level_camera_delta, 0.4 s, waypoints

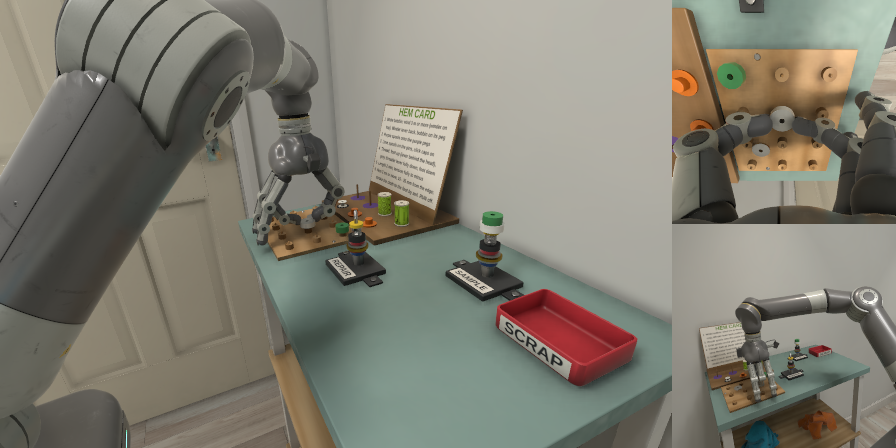R -81 266 675, 0 100 0, -94 0 -34, 22, tips 0 -26 159, 30 95 176, 0 20 160, -30 95 176. Base. Camera 300, -3 38 92, 100 8 0

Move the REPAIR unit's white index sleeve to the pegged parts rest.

R500505500500500500485t500510495i500501500m500485492r500501499 B500500500
